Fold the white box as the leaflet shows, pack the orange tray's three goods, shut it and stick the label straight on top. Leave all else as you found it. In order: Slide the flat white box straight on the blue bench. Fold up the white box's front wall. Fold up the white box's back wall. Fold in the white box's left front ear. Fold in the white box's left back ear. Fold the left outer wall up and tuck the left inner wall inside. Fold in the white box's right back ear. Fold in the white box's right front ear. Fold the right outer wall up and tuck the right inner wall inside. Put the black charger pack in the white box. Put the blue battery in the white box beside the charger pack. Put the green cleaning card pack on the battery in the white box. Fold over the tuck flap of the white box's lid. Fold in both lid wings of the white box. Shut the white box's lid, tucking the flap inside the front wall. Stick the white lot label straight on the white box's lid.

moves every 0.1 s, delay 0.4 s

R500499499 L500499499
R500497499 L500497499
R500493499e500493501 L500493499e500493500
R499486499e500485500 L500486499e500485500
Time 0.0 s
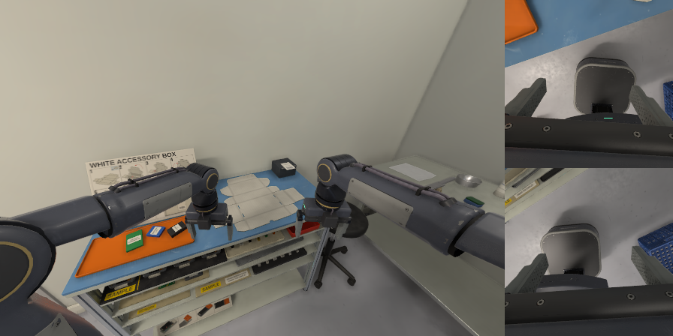C530 R551610333500600500600500494110e578544260 L469620340500600500600500494110e431544273 E503530

R499479499e500479500 L500479499e500479500
R500475499e500479500 L500475499e500479500
R500473499e500479500 L500472499e500479499
R500475499e500479500 L500475499e500479500
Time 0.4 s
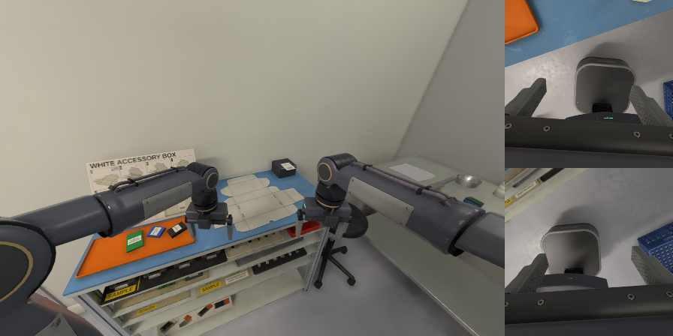C531 R551610333500600500600500494110e578545260 L469620340500600500600500494110e431545273 E503530

R500478499e500479500 L500479499e500479500
R500479499e500479500 L500479499e500479501
R500479499e500479500 L500479499e500479501
R500479499e500479501 L500479499e500479501
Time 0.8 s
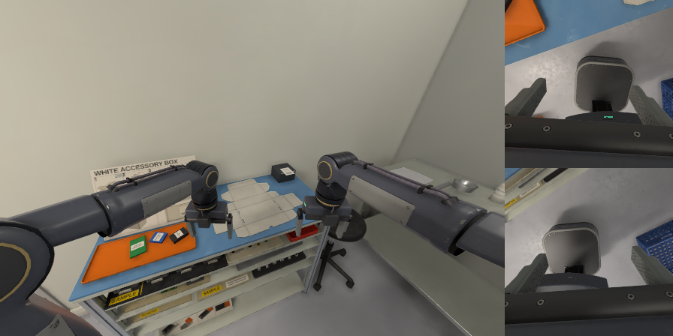C530 R551609333500600500600500494110e578545260 L469618340500600500600500494110e431545273 E503530

R500478499e500478501 L499479499e500478501
R500479499e500478501 L499479499e500478500
R500479499e500478500 L500478499e501478500
R500477499e500478500 L500477499e501478500
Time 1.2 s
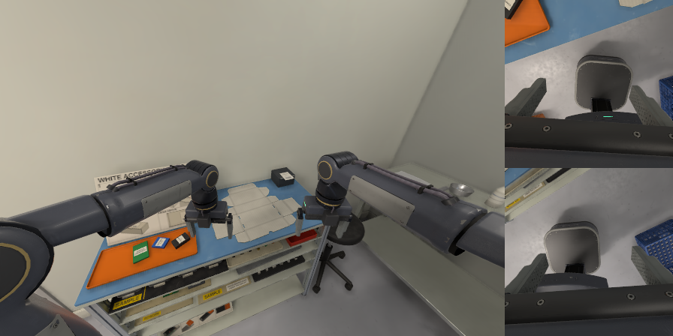C530 R551609333500600500600500494110e578545259 L469618340500600500600500494110e431545273 E503530

R500479499e500479500 L500479499e500479501
R499484499e500479501 L500484499e500479502
R500492499e500486501 L500491499e500486502
R500497499
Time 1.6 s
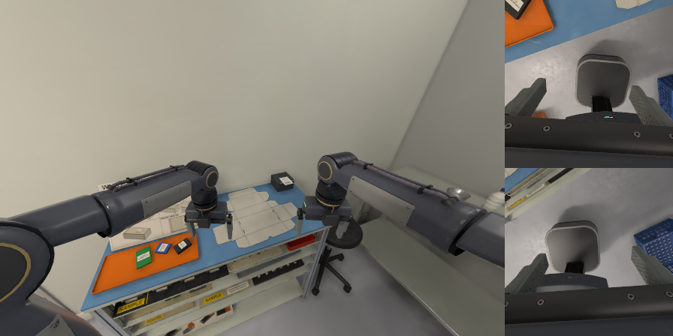C530 R551609333500600500600500494110e578545260 L469618340500600500600500494110e431545273 E503530

hold
hold
L500499499
hold
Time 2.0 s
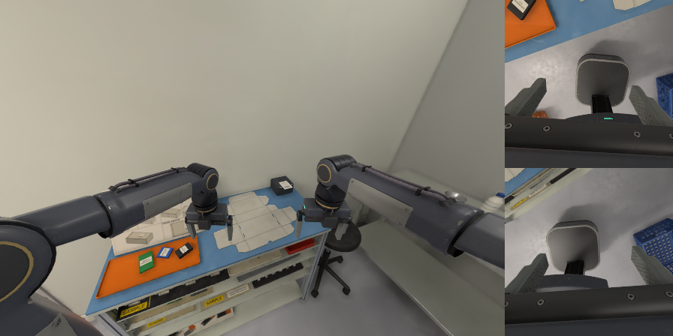C530 R551611333500600500600500494110e578544260 L469620340500600500600500494110e431544273 E503530

B501497503
B505489509
B510478519
B515467528
B519458536
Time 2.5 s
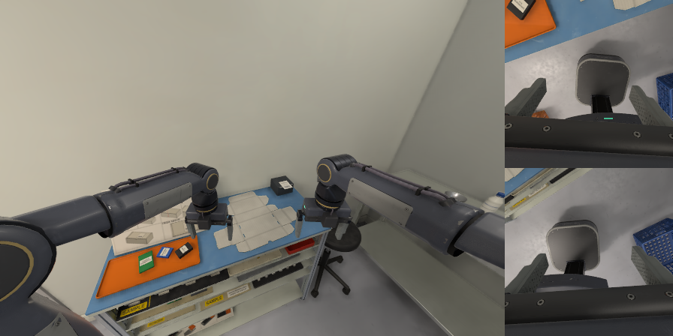C530 R551610333500600500600500494110e578544260 L469620340500600500600500494110e431544273 E503530

B524450543
L501499499 B527444549
B529440552
B529440552
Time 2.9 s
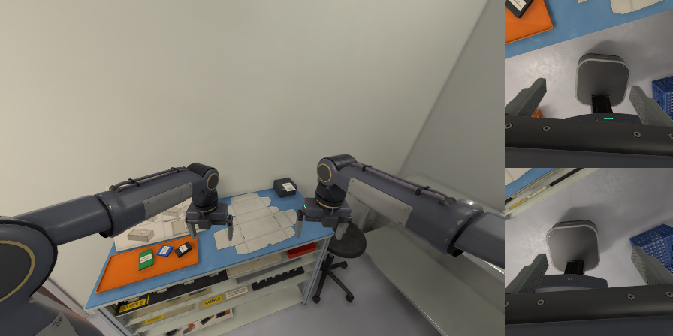C530 R551610333500600500600500494110e576544258 L469620340500600500600500494110e430544274 E503530

B530439553
B528443550
B525447547
B521454540
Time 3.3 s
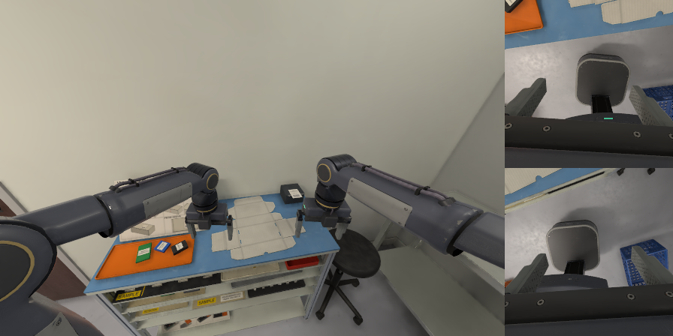C530 R551610333500600500600500494110e578544260 L469620340500600500600500494110e432544274 E503530

B517463532
B513473523
B508483515
hold
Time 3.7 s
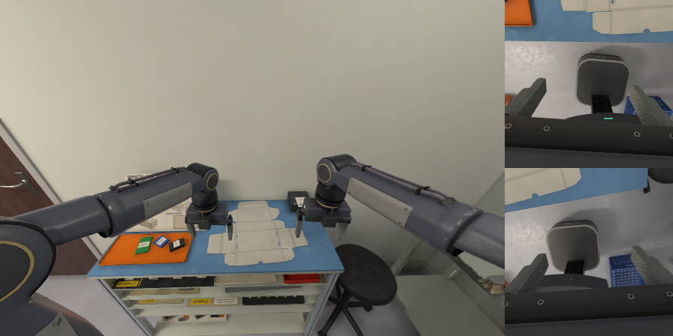C531 R551611333500600500600500494110e575544258 L468620340500600500600500494110e429544273 E503530

hold
hold
hold
hold
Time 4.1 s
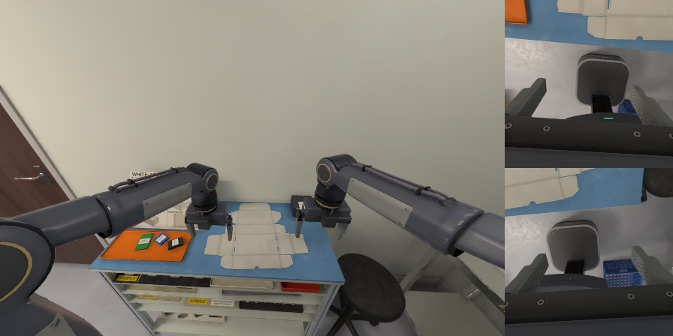C531 R551611333500600500600500494110e577544259 L468620340500600500600500494110e430544273 E503530

E501504
E506523
E512550
E518573
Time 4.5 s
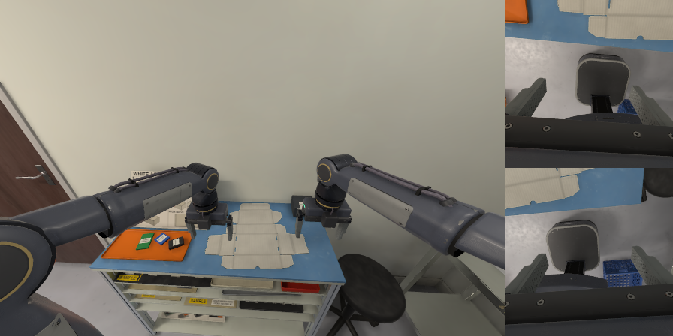C530 R551610333500600500600500494110e578544260 L469620340500600500600500494110e431544273 E503530

E518576
E514557
hold
hold
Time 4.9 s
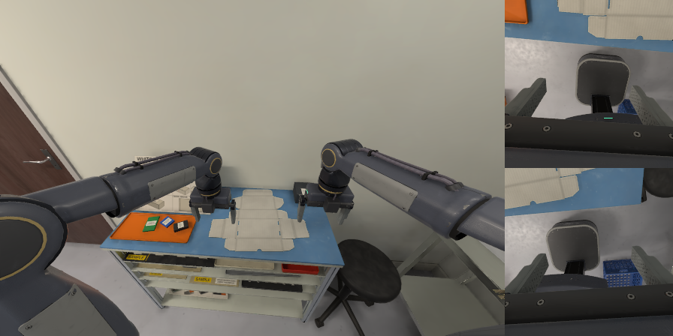C537 R554608332500600500600500491110e579541258 L472617342500600500600500491110e433541276 E505537

hold
hold
hold
hold
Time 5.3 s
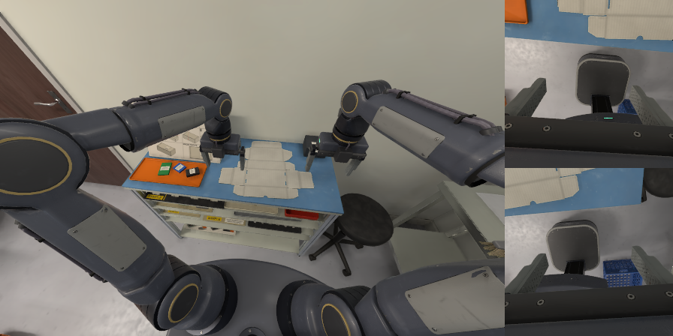C550 R560603331500600500599500485110e580536256 L478612345500600500599500485110e436536282 E508550

hold
L500499500500501500500
L501499503500504501500
L504500509501510503500
L507500515501515505500e507505519
L510500520501521506500e508508526
L512501526501525507500e510511532
L515503530501529507500e511515537
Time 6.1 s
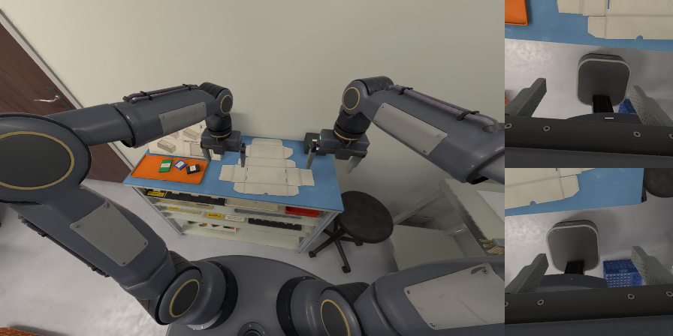C551 R560603331500600500599500485110e580536256 L479612346499600500599500483110e436536283 E508550

L517505534500532507500e511520542
L517506537498533505500e510525544
L517509539497533504500e509531546
L514513540497532503500e506537545
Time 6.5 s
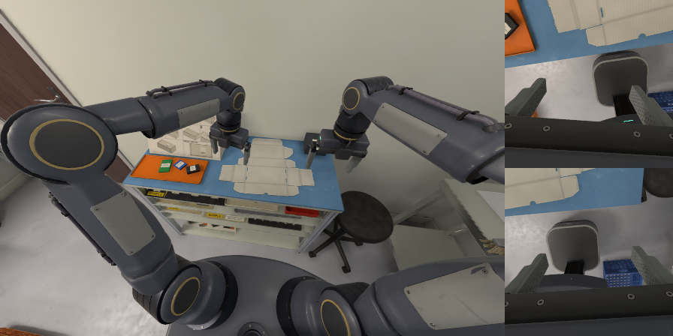C551 R560603331500600500599500485110e580536256 L483612355492600502589509456110e440539293 E508550

L509516539496530501500e503542544
L502520539495527499500e500546541
L495524537494525498500e498549538
L488528533493521497500e496550532
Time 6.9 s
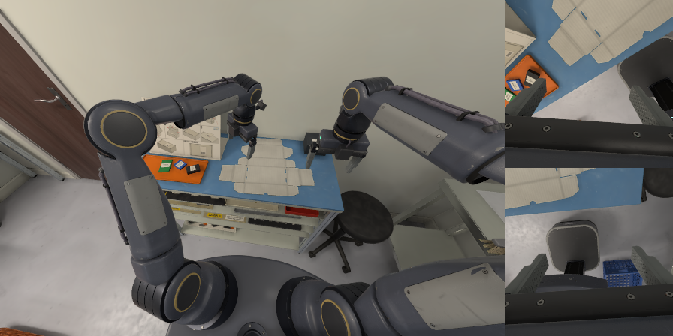C551 R560603331500600500599500485110e580536256 L491616372485599505553513416110e445554316 E508550

L482531528492517496500e495550527
L478534523492514495500e493548521
L476535517492511495500e494544517
L476534512492509495500e495540513
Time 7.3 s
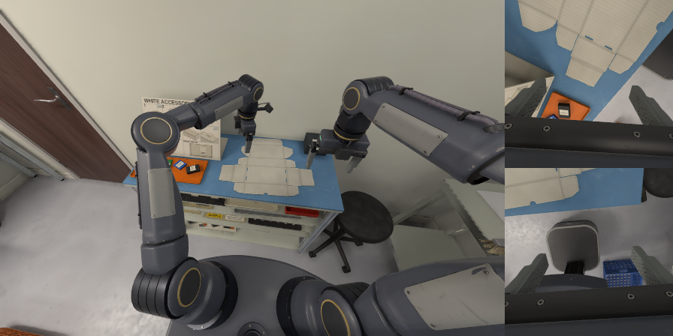C551 R560603331500600500599500485110e580536255 L491625388488599502518504402110e444574331 E508550

L478530507492507496500e497533508
L482524503494504497500e498525506
L488517501496502498500e499518503
L493509500498501499500e500511502
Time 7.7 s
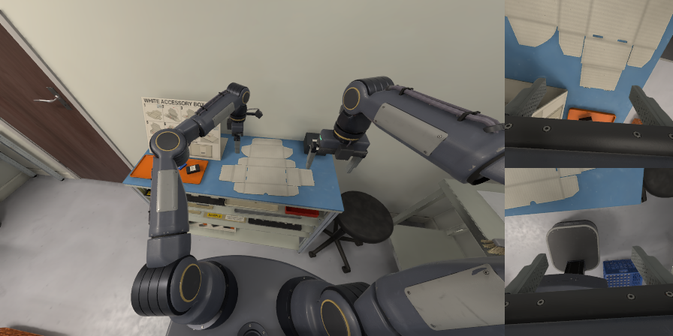C551 R560603331500600500599500485110e580536255 L484638397494600493500493400110e442588338 E508550

hold
hold
hold
hold
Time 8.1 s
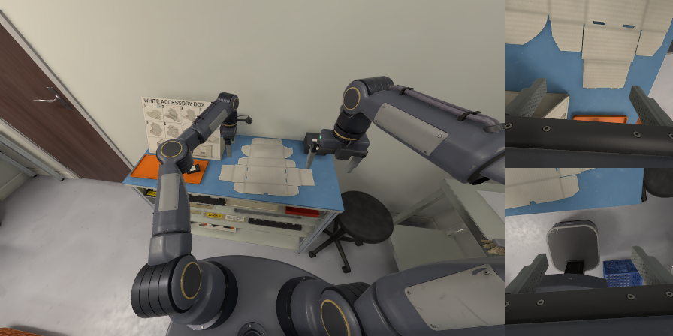C551 R560602331500600500599500485110e580536255 L476649400498599483493483402110e441599340 E508550

hold
L500499498
L500498497
hold
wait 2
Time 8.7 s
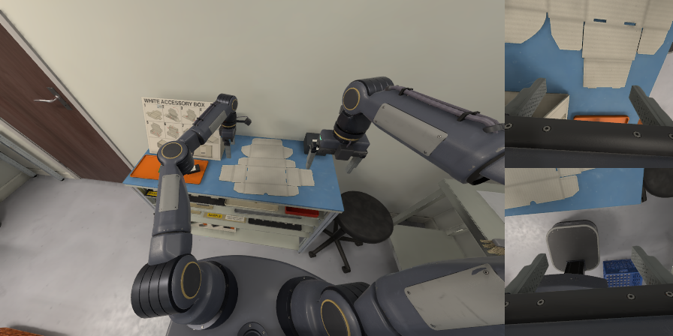C551 R560603331500600500599500485110e580536255 L475650400498598483492483402110e441600340 E508550

hold
R500499501
R500499508500499499500
R500500516501498499500
R500502524501497498500
R502503531502497498500e498508531
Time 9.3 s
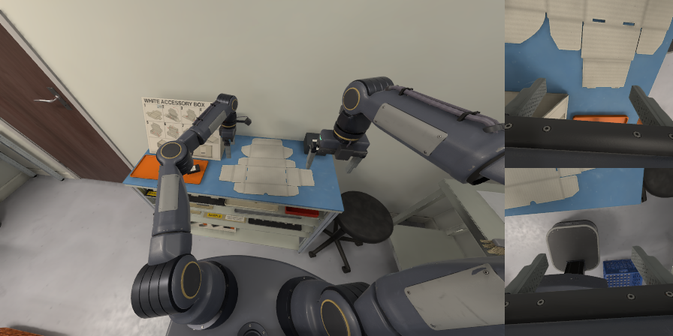C551 R560603331500600500599500485110e580536256 L475649399498598483492483402110e440600340 E508550

R502505539502496498500e499512538
R503508544502496498500e499515543
R502512548502495498500e498519547
R503516549502496499500e499523548
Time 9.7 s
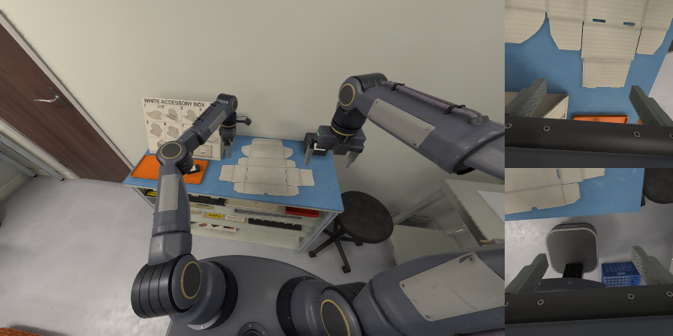C551 R560603337502600500599499488110e579537261 L475649399498598483492483402110e440600340 E508550

R506521550501497499500e499529549
R508527550501497500500e500534549
R510532548e501538546
R512535544501499501500e502541541
